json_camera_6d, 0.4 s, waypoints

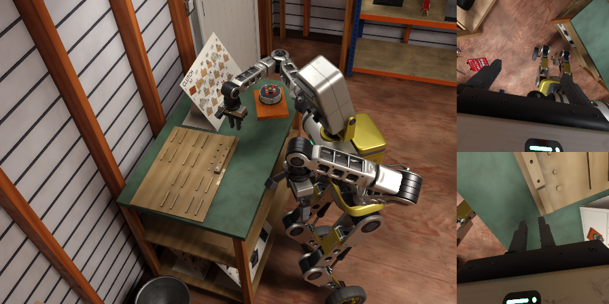R 32 -114 1956, 11 66 74, -85 -32 41, 22. L 198 137 1272, 10 66 75, -24 -71 66, 110. Base. Camera 1527, -10 -66 -75
{"right": {"position": [0.032, -0.114, 1.956], "rotation": [-0.509, 0.683, -0.524, -0.853, -0.319, 0.413], "gripper": 0.022}, "left": {"position": [0.198, 0.137, 1.272], "rotation": [-0.966, 0.242, -0.087, -0.238, -0.712, 0.660], "gripper": 0.110}, "base": [0.000, 0.000, 0.000]}

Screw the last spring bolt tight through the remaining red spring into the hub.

{"right": {"position": [-0.031, -0.019, 1.905], "rotation": [-0.085, 0.753, -0.653, -0.990, 0.011, 0.141], "gripper": 0.022}, "left": {"position": [0.198, 0.137, 1.272], "rotation": [-0.966, 0.243, -0.086, -0.238, -0.713, 0.660], "gripper": 0.110}, "base": [0.000, 0.000, 0.000]}
